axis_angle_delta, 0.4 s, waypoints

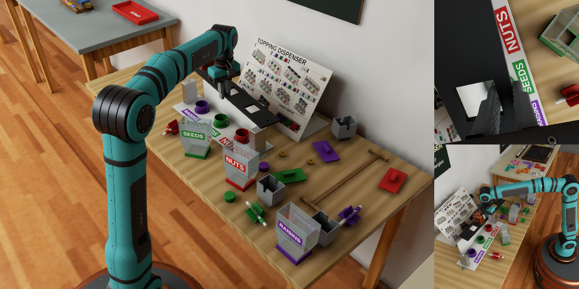R 649 340 209, 0 -1 -100, -100 6 0, 17. Base. Camera -52 -683 1000, 41 65 -64, 82 -56 -4

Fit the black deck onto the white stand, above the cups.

position: 0.1 7.9 -3.9; rotation: 0.06 0.03 1.00 7.7; gripper: 0.0
base: 0.0 0.0 0.0
